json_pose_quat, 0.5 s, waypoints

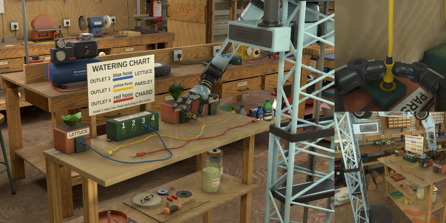R 665 141 44, -25 62 -74, -24 70 67, 6, tips 0 -17 157, 30 94 176, 0 12 159, -30 95 176. Base. Camera -1471 1229 735, 88 -40 -27, -41 -91 0
{"arm": {"position": [0.665, 0.141, 0.044], "rotation": [0.077, 0.159, -0.919, -0.352], "gripper": 0.006, "thumb": [0.000, -0.017, 0.157], "index": [0.030, 0.094, 0.176], "middle": [0.000, 0.012, 0.159], "ring": [-0.030, 0.095, 0.176]}, "base": [0.000, 0.000, 0.000]}

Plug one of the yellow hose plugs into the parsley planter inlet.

{"arm": {"position": [0.681, 0.147, 0.044], "rotation": [0.076, 0.159, -0.919, -0.352], "gripper": 0.000, "thumb": [0.000, 0.003, 0.144], "index": [0.030, 0.095, 0.176], "middle": [0.000, -0.019, 0.136]}}
